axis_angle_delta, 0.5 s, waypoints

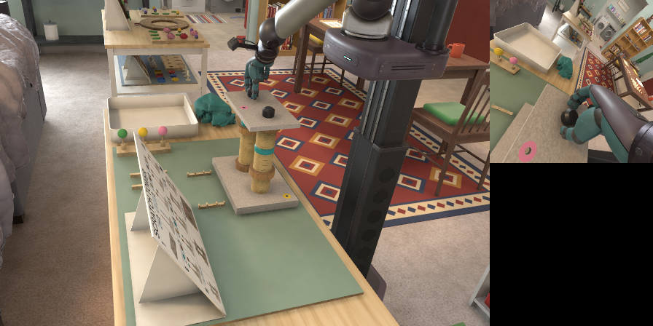R 370 -71 313, 0 1 -100, -10 -99 -1, 45, tips 15 17 124, 23 77 125, 6 77 125, -10 41 65, -22 39 59. Base. Camera 794 1062 773, -30 -81 -51, -95 31 8

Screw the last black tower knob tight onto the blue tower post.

position: 0.2 0.0 0.2; rotation: -0.01 0.00 1.00 71.0; gripper: 4.5; thumb: 0.0 0.0 0.0; index: 0.0 0.1 0.0; middle: 0.0 0.0 0.0; ring: 0.0 -0.1 0.1; little: 0.1 0.0 0.1
base: 0.0 0.0 0.0
